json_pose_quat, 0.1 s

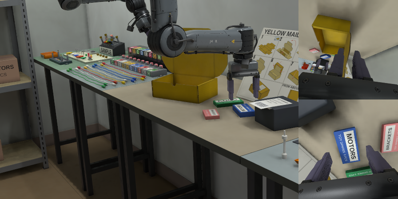R 366 -303 887, 0 0 -100, -74 68 0, 79. L 497 217 1030, 5 -55 -83, 100 8 0, 23. Base. Camera -969 -1136 1327, 69 67 -27, 68 -73 -7
{"right": {"position": [0.366, -0.303, 0.887], "rotation": [0.001, 0.402, -0.915, 0.000], "gripper": 0.079}, "left": {"position": [0.497, 0.217, 1.030], "rotation": [0.214, 0.650, 0.702, -0.196], "gripper": 0.023}, "base": [0.000, 0.000, 0.000]}

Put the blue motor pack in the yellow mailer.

{"right": {"position": [0.364, -0.304, 0.859], "rotation": [0.001, 0.397, -0.918, -0.001], "gripper": 0.076}}
